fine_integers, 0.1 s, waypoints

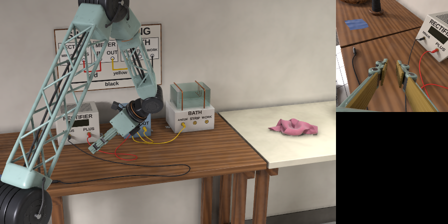R 723 67 99, 7 72 -69, 100 -8 2, 27. Base. Camera -991 -697 948, 90 25 -35, 26 -97 0
72254,6685,9887,-18215,-16964,-8002,2687,0,0,0

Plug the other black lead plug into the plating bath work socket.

65895,8798,8751,-15660,-18694,-6722,2690,6,1,8
